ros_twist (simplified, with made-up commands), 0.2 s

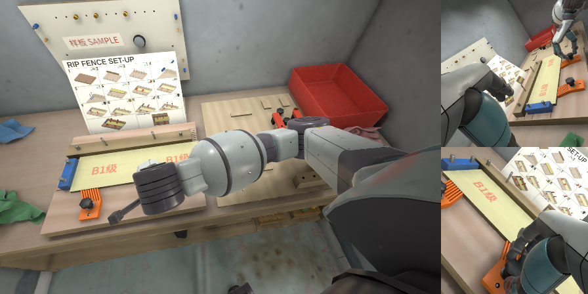R 451 23 87, 0 0 -100, 100 3 0, 26, tips 21 35 153, 34 82 155, 9 81 154. L 636 511 241, 9 -33 -94, -22 91 -35, 119, tips 21 14 152, 30 -130 154, 6 -130 154. Base. Head -27 54. Camera 143 -34 654, 53 -27 -81, -46 -89 0

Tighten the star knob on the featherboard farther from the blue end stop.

right_twist: {linear: {x: 0.000, y: 0.000, z: 0.000}, angular: {x: 0.02, y: -0.02, z: -0.29}}
right_gripper: {position: 0.032}
right_thumb: {thumb_x: 0.000, thumb_y: -0.020, thumb_z: 0.001}
right_index: {index_x: 0.001, index_y: 0.020, index_z: 0.000}
right_middle: {middle_x: -0.002, middle_y: 0.019, middle_z: 0.000}
left_twist: {linear: {x: 0.000, y: 0.000, z: 0.000}, angular: {x: 0.00, y: 0.00, z: 0.00}}
left_gripper: {position: 0.119}
left_thumb: {thumb_x: 0.000, thumb_y: 0.000, thumb_z: 0.000}
left_index: {index_x: 0.000, index_y: 0.000, index_z: 0.000}
left_middle: {middle_x: 0.000, middle_y: 0.000, middle_z: 0.000}
cmd_vel: {linear: {x: 0.000, y: 0.000}, angular: {z: 0.00}}
head: {pan: 0.00, tilt: 0.00}
